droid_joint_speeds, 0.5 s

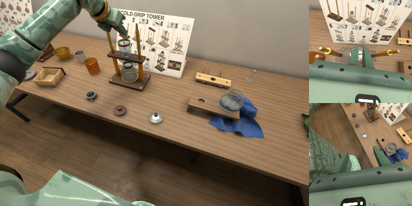R joints 88 67 -33 126 -86 99 -35, 360 -186 1230, 19 71 -68, 96 -26 -1, 69. L joints 79 51 -49 84 -143 87 -10, 671 361 1069, 65 -10 -76, -16 -99 0, 12. Torso joints 299. Base. Camera 153 26 1329, 59 22 -78, 35 -94 0

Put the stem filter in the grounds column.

[0.00, 0.00, 0.00, 0.00, 0.00, 0.00, 0.00, 0.38, -0.10, 0.01, 0.01, 0.03, 0.00, -0.10, 0.05, 1.00, 0.000, 0.000, 0.000, 0.000]
